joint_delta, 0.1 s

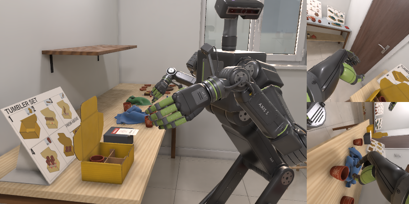R joints -49 28 79 104 107 -90 -123, 150 -559 101, 59 -25 -77, 38 92 0, 11, tips 15 28 124, 16 65 126, 6 44 75, -10 40 66, -21 39 60. L joints 16 52 19 118 55 -70 80, 513 380 316, 61 -63 -48, -71 -70 1, 40, tips 15 -19 124, 21 -74 126, 4 -74 125, -12 -75 122, -27 -77 109. Torso joints 408. Base. Camera 773 1028 507, -35 -90 -24, -93 36 1

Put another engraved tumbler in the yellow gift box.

R501501498502499502503499t500500500i500501499m500500500r500500500l500500500 L500500500500500500500501t499500501i500499500m500500500r500500500l500500500 B500500500
